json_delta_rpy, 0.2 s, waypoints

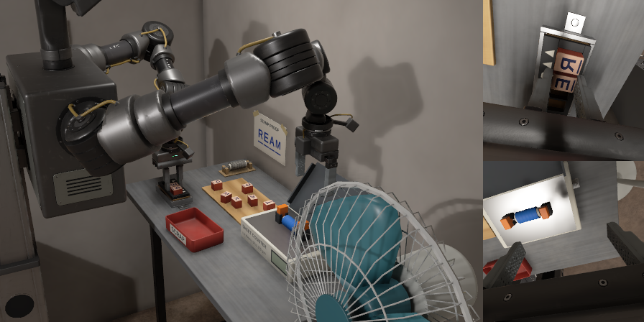R 550 -272 244, 0 0 -100, 0 -100 0, 110. L 376 228 49, 0 0 -100, -100 -4 0, 29. Camera -129 -1255 816, 41 82 -40, 90 -44 0

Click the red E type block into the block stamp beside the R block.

{"right": {"position": {"x": 0.9, "y": 0.9, "z": 0.4}, "rotation": {"roll": 0.0, "pitch": 0.0, "yaw": 0.1}}, "left": {"position": {"x": 0.1, "y": 0.0, "z": -1.1}, "rotation": {"roll": 0.1, "pitch": -0.2, "yaw": -0.2}, "grip": 0.40}}
